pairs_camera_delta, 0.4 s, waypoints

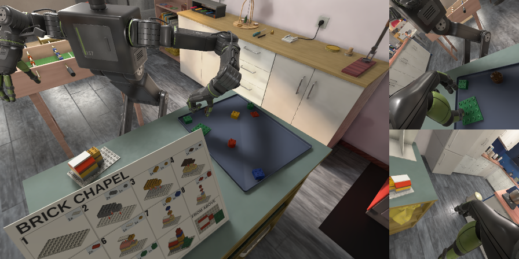R -596 -142 727, -1 73 69, -22 67 -71, 96, tips 15 -12 123, 21 106 124, 4 106 125, -13 107 122, -28 104 102. L 25 -73 851, -1 73 68, 86 36 -36, 42, tips 15 -18 124, 24 -75 125, 6 -75 125, -10 -40 66, -21 -39 59. Base. Camera 626, 1 -73 -69

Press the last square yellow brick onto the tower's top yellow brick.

R: position x=+0 y=-1 z=+0 | L: position x=+147 y=-32 z=+70 rotation rx=+0.1 ry=-1.3 rz=-2.1 grip=+1 thumb thumb_x=+0 thumb_y=+0 thumb_z=+0 index index_x=+0 index_y=+1 index_z=+0 middle middle_x=+0 middle_y=+0 middle_z=+0 ring ring_x=+0 ring_y=+0 ring_z=-1 little little_x=+0 little_y=+0 little_z=+0
